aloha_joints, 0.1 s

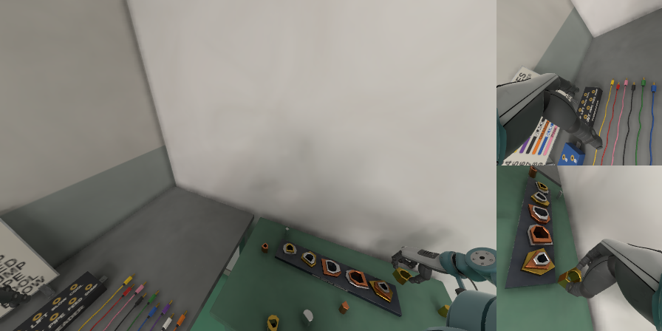R joints -45 41 51 79 92 -54 -58, 164 -657 85, 0 -1 -100, 100 -2 0, 20, tips 15 22 124, 15 68 125, 6 44 63. L joints 110 82 -122 129 51 -55 61, 408 341 257, 0 0 -100, -100 0 0, 96, tips 15 12 123, 21 -106 124, 4 -106 125. Torso joints 468. Base. Head -25 30. Camera 108 -38 690, 79 -36 -50, -42 -91 0
[1.927, 1.435, -2.132, 2.258, 0.882, -0.966, 1.059, 1.00, 0.015, 0.012, 0.123, 0.021, -0.106, 0.124, 0.004, -0.106, 0.125, -0.790, 0.722, 0.894, 1.379, 1.602, -0.938, -1.019, 0.20, 0.015, 0.022, 0.124, 0.015, 0.068, 0.125, 0.006, 0.044, 0.063, 0.468, 0.000, 0.000, 0.000, -0.435, 0.523]

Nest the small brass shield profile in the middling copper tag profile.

[1.927, 1.435, -2.132, 2.257, 0.883, -0.965, 1.058, 1.00, 0.015, 0.012, 0.123, 0.021, -0.106, 0.124, 0.004, -0.106, 0.125, -0.751, 0.760, 0.830, 1.412, 1.667, -1.068, -1.229, 0.05, 0.016, 0.038, 0.120, 0.017, 0.053, 0.121, 0.006, 0.045, 0.063, 0.468, 0.000, 0.000, 0.000, -0.433, 0.525]
